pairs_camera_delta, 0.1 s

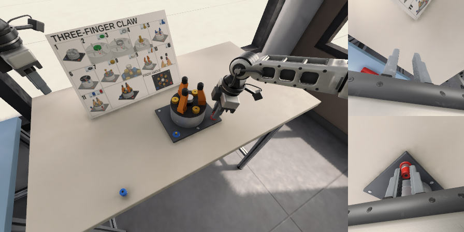R 155 -10 589, -16 60 78, -4 79 -62, 17. L -373 -82 447, 0 62 78, 81 46 -37, 28. Base. Head 0 52. Camera 492, 0 -62 -78

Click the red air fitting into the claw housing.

R: position x=+0 y=-2 z=-2 rotation rx=-0.1 ry=+0.1 rz=+0.0 grip=-16 | L: position x=+0 y=+0 z=+0
